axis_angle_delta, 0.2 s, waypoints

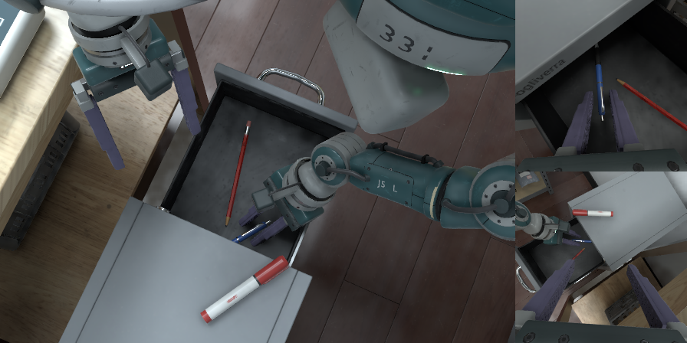R 280 -218 310, 35 27 -90, 78 -62 12, 80. L 300 -97 17, 47 -33 -82, -58 -81 0, 24. Camera 388 -40 965, -18 -9 -98, -40 91 -1

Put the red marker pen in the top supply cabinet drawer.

right position: 0.0 0.0 0.0
left position: -1.7 1.4 4.0; rotation: -0.61 0.45 -0.65 7.1
